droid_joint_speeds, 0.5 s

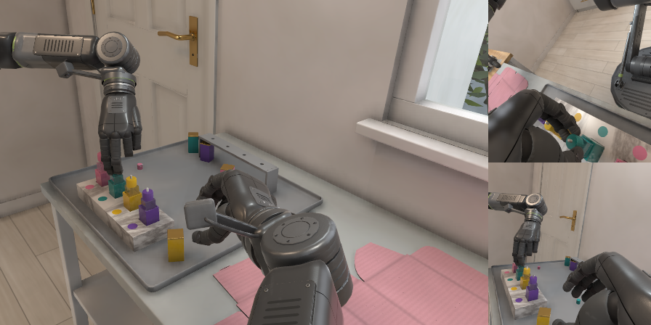R joints 57 78 -54 114 147 -38 -41, 431 -185 158, -9 71 -70, 66 57 50, 36, tips 15 21 124, 21 72 125, 4 72 125, -12 73 122, -28 75 109. L joints 97 43 -87 92 124 -81 -75, 457 134 101, 0 0 -100, 52 85 0, 12, tips 16 -33 124, 23 -60 125, 6 -60 125, -10 -43 56, -22 -42 51. Torso joints 185. Base. Camera 149 -551 472, 62 65 -44, 74 -68 5

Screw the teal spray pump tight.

[0.00, 0.00, 0.00, 0.00, 0.00, 0.00, 0.00, 0.62, 0.000, 0.000, 0.000, 0.000, 0.000, 0.000, 0.000, 0.000, 0.000, 0.000, 0.000, 0.000, 0.000, 0.000, 0.000, -0.01, -0.01, 0.01, -0.01, 0.00, -0.01, -0.02, 0.80, 0.000, 0.027, 0.007, 0.002, -0.019, 0.003, 0.000, -0.018, 0.003, 0.000, 0.000, 0.000, 0.000, 0.000, 0.000, 0.000, 0.000, 0.000, 0.000]
